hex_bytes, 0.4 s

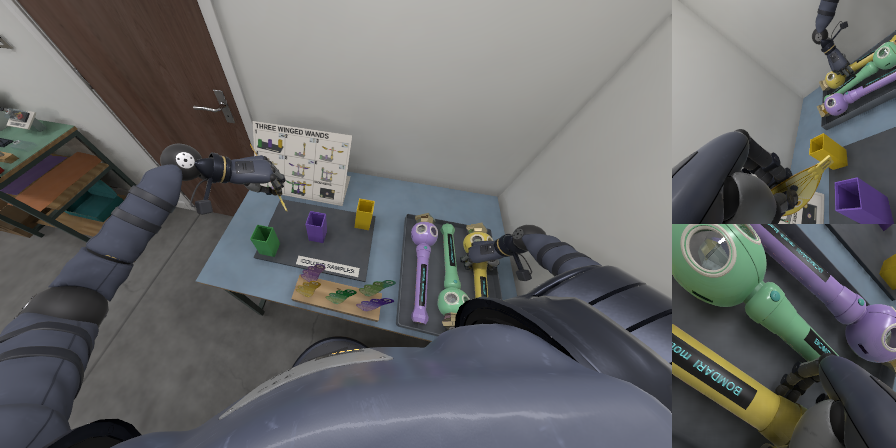R 517 760 311, 41 91 -2, -88 40 24, 49, tips 15 13 125, 24 77 126, 6 77 125, -10 40 66, -21 40 59. L -166 471 414, 23 93 27, -94 29 -20, 0, tips 16 -42 123, 21 -53 126, 4 -51 123, -12 -47 122, -28 -50 109. Base. Head -16 57. Camera 811, 0 84 54, 100 0 0

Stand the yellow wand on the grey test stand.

8008028058008008009327F48048008007AD80080D7F4801800800800800800800800800800800800800FFF800800800800800800800800800800800800800800800800800800800800
